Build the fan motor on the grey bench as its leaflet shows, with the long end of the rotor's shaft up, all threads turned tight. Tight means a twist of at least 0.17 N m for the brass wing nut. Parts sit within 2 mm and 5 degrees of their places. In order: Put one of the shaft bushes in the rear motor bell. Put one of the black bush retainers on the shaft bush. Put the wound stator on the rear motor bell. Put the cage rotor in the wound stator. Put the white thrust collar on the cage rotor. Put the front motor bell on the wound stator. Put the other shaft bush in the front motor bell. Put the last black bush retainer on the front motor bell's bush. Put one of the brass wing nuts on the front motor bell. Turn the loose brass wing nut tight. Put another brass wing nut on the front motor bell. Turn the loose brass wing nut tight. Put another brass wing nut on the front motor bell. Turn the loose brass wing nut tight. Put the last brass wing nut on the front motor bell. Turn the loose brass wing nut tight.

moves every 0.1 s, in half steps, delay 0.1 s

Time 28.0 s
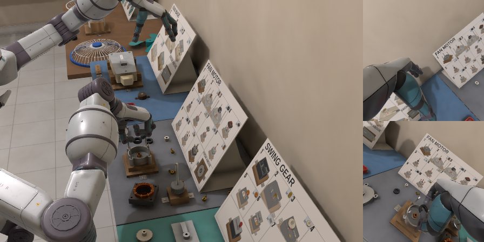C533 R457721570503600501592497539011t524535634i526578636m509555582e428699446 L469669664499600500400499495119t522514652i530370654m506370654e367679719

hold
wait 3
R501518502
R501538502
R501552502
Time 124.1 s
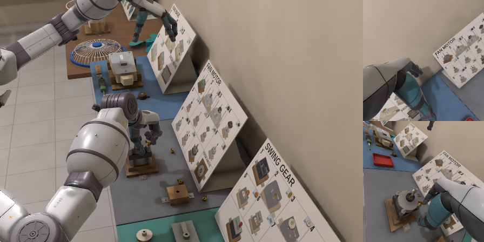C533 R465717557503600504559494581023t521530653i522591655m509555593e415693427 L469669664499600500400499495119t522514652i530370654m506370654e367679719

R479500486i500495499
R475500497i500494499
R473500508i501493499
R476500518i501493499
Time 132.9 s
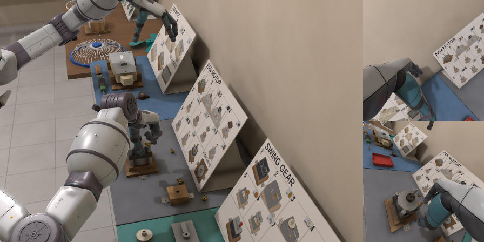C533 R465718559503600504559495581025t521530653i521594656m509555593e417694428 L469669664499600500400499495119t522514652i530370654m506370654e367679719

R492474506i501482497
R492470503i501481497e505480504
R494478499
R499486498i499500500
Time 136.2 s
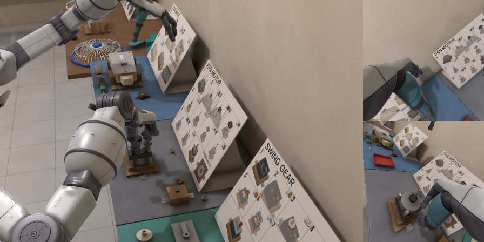C533 R463717559504600504559495580014t521530653i524573652m509555593e417694429 L469668663500600500400500495119t522514652i530370654m506370654e367679719

R511502504i495537503
R512504499i495540503
R512506496i495541502
Ri494542502
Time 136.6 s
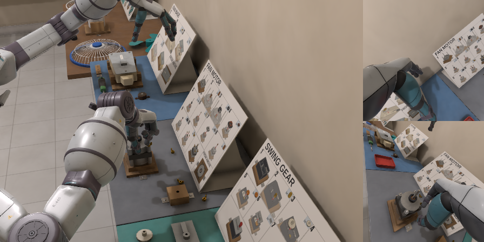C533 R463717558503600504558495581016t521530653i525578653m509555593e416694428 L468668663500600500400500495119t522514652i530370654m506370654e367679719

R514508502500502500500i494541501
Ri493542500
hold
Ri492542499
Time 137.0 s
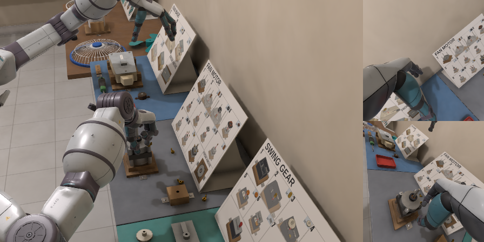C533 R462716558503600505558495582018t521530653i524581654m509555593e416694427 L468668663500600500400500495119t522514652i530370654m506370654e367679719

hold
Ri491543498
R519510505i491544498
Ri491543498
R520504507i491543498
R518494511i490543498
R517484512
R514482512
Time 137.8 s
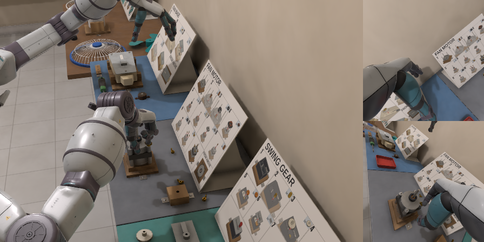C533 R463715558503600504558495581021t521530653i522587655m509555593e417693428 L468668663500600500400500495119t522514652i530370654m506370654e367679719

R513482510
R504490505i501484501
R499492498i504467502
Ri504468501
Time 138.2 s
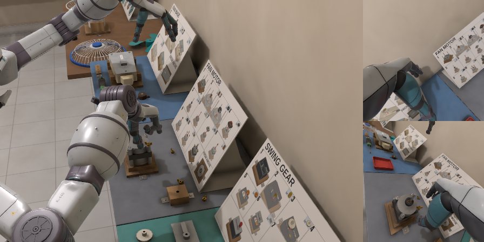C533 R465712560503600504559495581033t521530653i519612655m509555593e418692430 L469669664499600500400499495119t522514652i530370654m506370654e367679719

Ri502483499
hold
hold
hold
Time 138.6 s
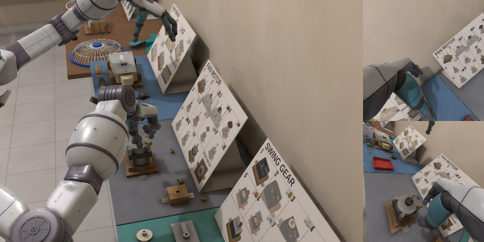C533 R464712559503600504559495581021t521530653i522588655m509555593e418692429 L469669663499600500400499495119t522514652i530370654m506370654e367679719

Ri500499500
hold
hold
R490502490e490494487
R481506479
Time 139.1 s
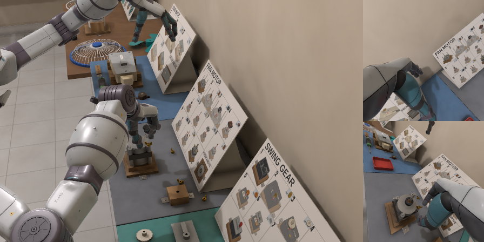C533 R464712559503600504559495581021t521530653i522587655m509555593e418692429 L469669663499600500400499495119t522514652i530370654m506370654e367679719

R478512474
R483518481
R490526490
R497528500
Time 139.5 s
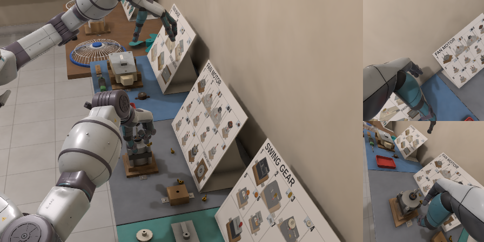C533 R460715555503600504559494581021t521530653i522587655m509555593e414692425 L469669663500600500400500495119t522514652i530370654m506370654e367679719

R496518511
R493506520
R493500523
R493500523
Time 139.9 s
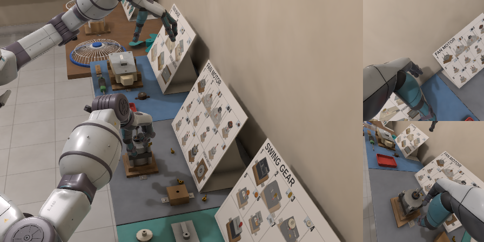C533 R460718557503600504559495580019t521530653i523583654m509555593e414694425 L469669663499600500400499495119t522514652i530370654m506370654e367679719

R493502523
R497502525i499508501
R504504522i498511502
R511504517i498514502
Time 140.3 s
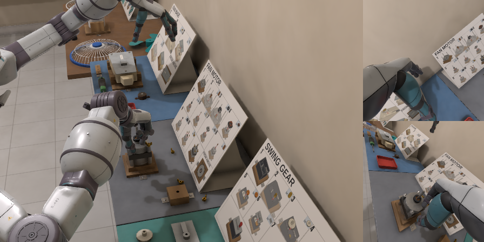C533 R459717561503600504559495580015t521530653i524575652m509555593e417694429 L469669663500600500400500495119t522514652i530370654m506370654e367679719

R514504512i497518503
R516504511i497523503
R519504508i496527504e506494508
R524502505i496531505
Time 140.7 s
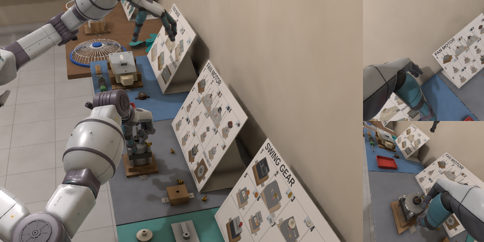C533 R460717561503600504559495581012t521530653i525570650m509555593e418694430 L468668663500600500400500495119t522514652i530370654m506370654e367679719

R526502501i495535505
R528502497i494539505
R530502493i493543504
R532504489i492546504
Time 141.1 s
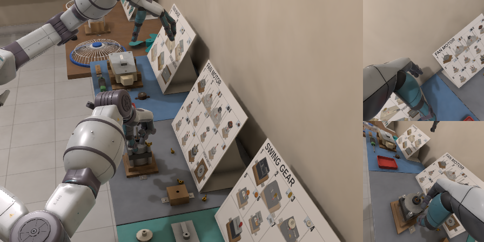C533 R460717561502600504557495582013t521530653i526570651m509555593e417694429 L468668663500600500400500495119t522514652i530370654m506370654e367679719

R535504486i492549503
R535504483i491551501
Ri489551499
Ri490550499
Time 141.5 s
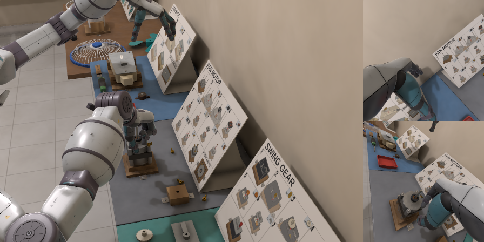C533 R462716558503600504557495582018t521530653i524582654m509555593e416694428 L468668663500600500400500495119t522514652i530370654m506370654e367679719

R518512507i490542498
hold
Ri490542498
Ri490542498
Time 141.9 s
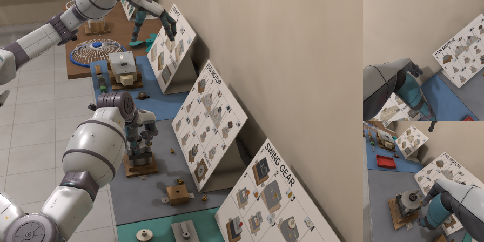C533 R462716557502600505557495582019t521530653i523582653m509555593e416694427 L468668663500600500400500495119t522514652i530370654m506370654e367679719

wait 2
R517500509
R517490512
R515482513
R514480512
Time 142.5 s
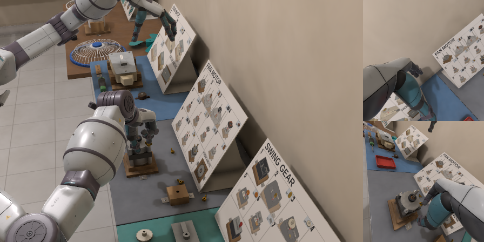C533 R463715558502600504558495581021t521530653i522587655m509555593e416693428 L468668663500600500400500495119t522514652i530370654m506370654e367679719

R508488507i497503499
R500490500i503471502
Ri504467502
Ri503477500
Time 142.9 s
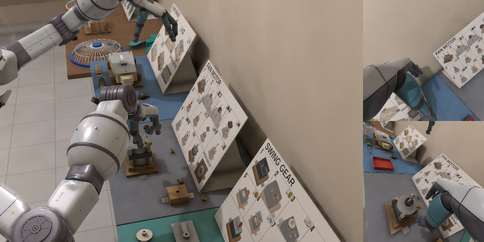C533 R465712560503600504559495581029t521530653i520602655m509555593e418691430 L469669664499600500400499495119t522514652i530370654m506370654e367679719

hold
hold
hold
hold
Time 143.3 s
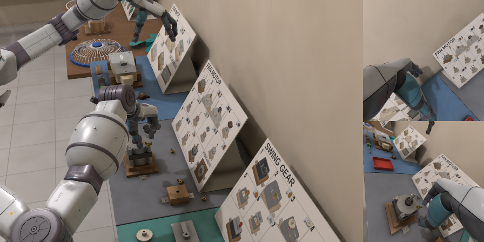C533 R465712559503600504559495581021t521530653i522587655m509555593e418691429 L469669664499600500400499495119t522514652i530370654m506370654e367679719

R489502488
R479506479
R477512477
R482518483
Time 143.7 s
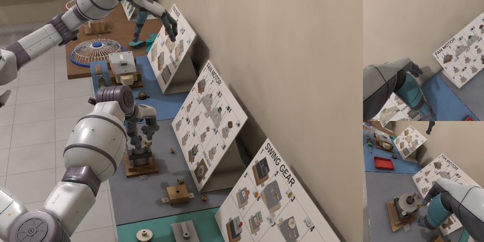C533 R462713557503600504559495581021t521530653i522587655m509555593e415692426 L469669664499600500400499495119t522514652i530370654m506370654e367679719

R490524490
R496526498e494506495
R497520510e502502503
R495508519
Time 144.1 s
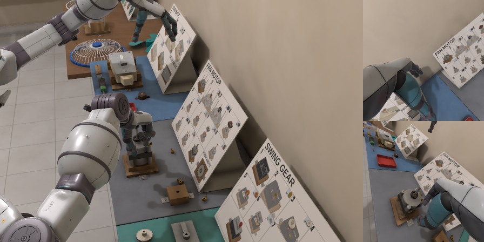C533 R460717555503600504559495581021t521530653i522587655m509555593e413693425 L469669663499600500400499495119t522514652i530370654m506370654e367679719

R493500523
R493500523i500501500
R493500523
R498502524i499507501
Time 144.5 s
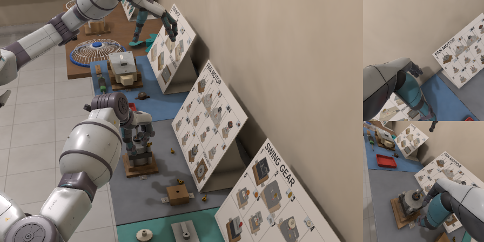C533 R459717558503600504559495580018t521530653i523580654m509555593e415693426 L469669663499600500400499495119t522514652i530370654m506370654e367679719

R504504522i498510502
R511504517i498513502
R514502512i497518503
R514502509i497522503
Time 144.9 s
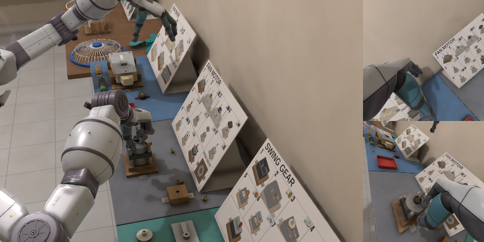C533 R459717561503600504559495581014t521530653i524573652m509555593e417694429 L469669663500600500400500495119t522514652i530370654m506370654e367679719

R518502507i496526504
R522502506i496530504
R526502501i495534505
R528502497i494538505
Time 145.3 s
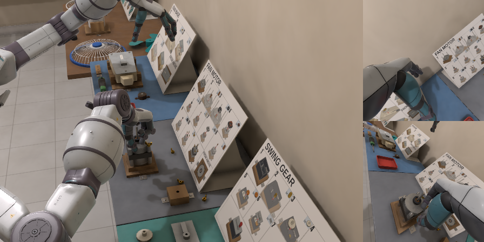C533 R460717561503600504558495581012t521530653i525570651m509555593e418694430 L468668663500600500400500495119t522514652i530370654m506370654e367679719

R530502493i493541504
R533502490i492544503
R535504486i492547502
R535504483i491549501
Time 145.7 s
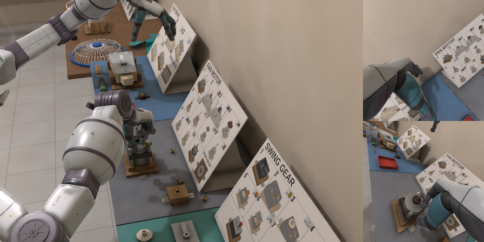C533 R460717560502600504557495582013t521530653i526572652m509555593e417694429 L468668664500600500400500495119t522514652i530370654m506370654e367679719

Ri490551500
Ri491544498
R515512506
hold
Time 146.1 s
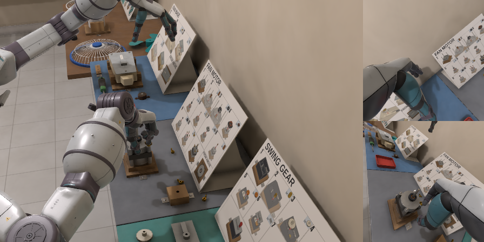C533 R463716557503600505558494582020t521530653i523585654m509555593e416694427 L469668663500600500400500495119t522514652i530370654m506370654e368679719

Ri492539498
Ri492538498
hold
hold
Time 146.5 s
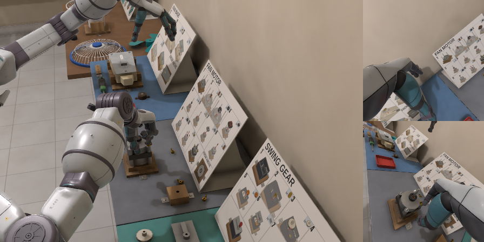C533 R462716557503600505558494581021t521530653i522586654m509555593e415694427 L468668663500600500400500495119t522514652i530370654m506370654e367679719

R516502511
R515490513
R517480515
R513480513e511482512
R506488508i499497500
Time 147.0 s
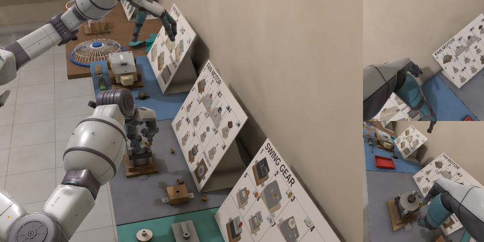C533 R464713558503600505558494581032t521530653i519609656m509555593e417693428 L469668663500600500400500495119t522514652i530370654m506370654e367679719

R499490498i503470502
Ri504468501
R500496497i503480499
Ri501491499
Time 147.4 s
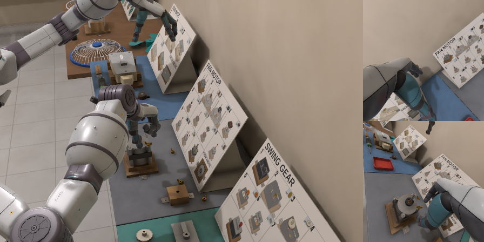C533 R464712559503600504559495581024t521529653i522592655m509555593e418691429 L469669663500600500400500495119t522514652i530370654m506370654e367679719

R501500502
hold
hold
hold
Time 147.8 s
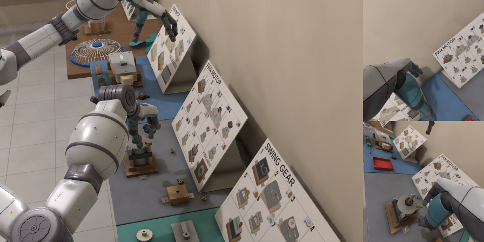C533 R464712559503600504559495581021t521530653i522586655m509555593e418691429 L469669664499600500400499495119t522514652i530370654m506370654e367679719

hold
hold
R490502490
R479506479
R476512475
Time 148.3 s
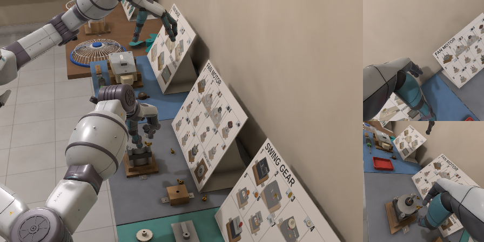C533 R464712559503600504559495581021t521530653i522586655m509555593e417691429 L469669664499600500400499495119t522514652i530370654m506370654e367679719

R482520483
R491526492
R497528500
R497518510
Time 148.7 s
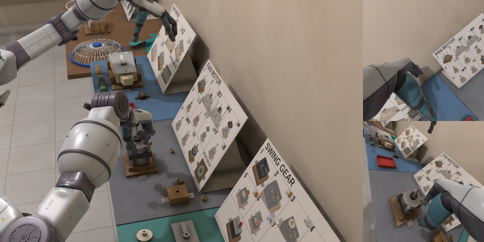C533 R460715555503600504559495581021t521530653i522586655m509555593e413693424 L469669663500600500400500495119t522514652i530370654m506370654e367679719

R493508520
R493500523
R493500523
R494502522i499505501
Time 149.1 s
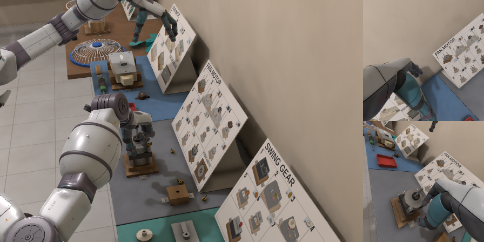C533 R459717558503600504559495580018t521530653i523581654m509555593e415694427 L469669663499600500400499495119t522514652i530370654m506370654e367679719

R500502523i499508501
R505504519i498511502
R511504514i498514502
R514502512i497518503e509494508
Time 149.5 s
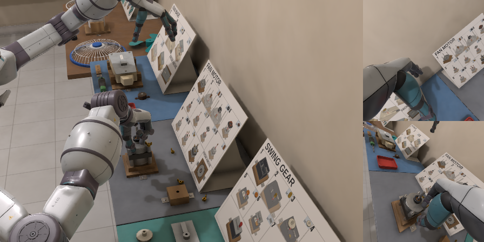C533 R459717561503600504559495580015t521530653i524575652m509555593e417694429 L469669663500600500400500495119t522514652i530370654m506370654e367679719

R516502511i497522504
R519502508i496526504
R524502505i496530504
R526502501i495534504
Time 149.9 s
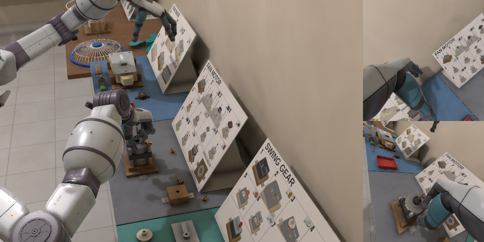C533 R460717561503600504559495581013t521530653i525570651m509555593e418694430 L468668663500600500400500495119t522514652i530370654m506370654e367679719

R528502497i494538505
R530502493i493542504
R532502489i492545504
R535502486i492547502
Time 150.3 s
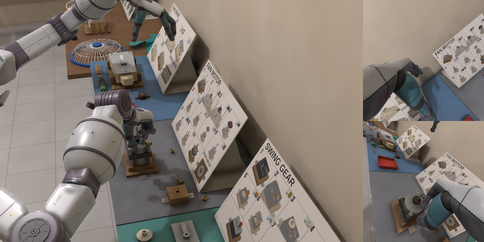C533 R460717561502600504557495582013t521530653i526571652m509555593e417694429 L468668663500600500400500495119t522514652i530370654m506370654e367679719

R533504485i491550501
R530508490i491551500
Ri491544498
R516510505i490542498
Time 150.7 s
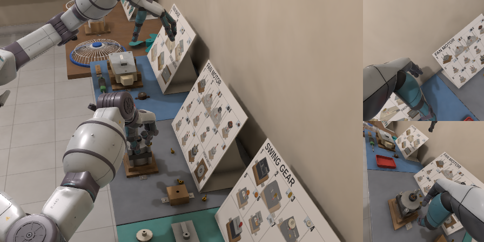C533 R462716557502600505557495582019t521530653i524582654m509555593e416694427 L469668663500600500400500495119t522514652i530370654m506370654e368679719

hold
hold
hold
R517500509
